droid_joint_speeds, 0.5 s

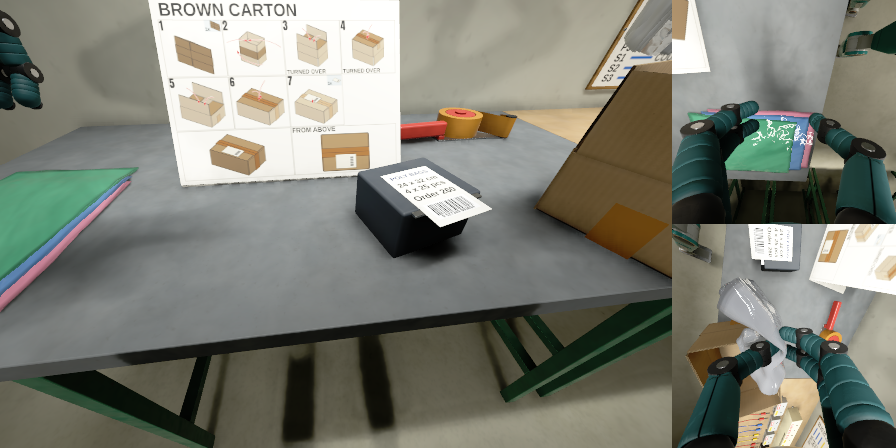R joints 95 99 -58 116 108 -87 24, 420 -325 342, 29 10 -95, 89 33 31, 0, tips 0 -11 144, 12 3 146, -12 3 146. L joints 75 70 -51 113 92 -99 59, 424 247 191, 0 1 -100, -100 0 0, 55, tips 0 37 145, 12 -35 146, -12 -36 146. Torso joints 474. Base. Head -7 40. Camera 192 -10 235, 76 -9 -65, -12 -99 0

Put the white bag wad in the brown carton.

[0.00, 0.00, 0.00, 0.00, 0.00, 0.00, 0.00, 1.00, 0.000, 0.000, 0.000, 0.000, 0.000, 0.000, 0.000, 0.000, 0.000, 0.00, 0.00, 0.00, 0.00, 0.00, 0.00, 0.00, 0.56, 0.000, 0.000, 0.000, 0.000, 0.000, 0.000, 0.000, 0.000, 0.000, 0.000, 0.002, -0.166, 0.005, 0.00, 0.00]
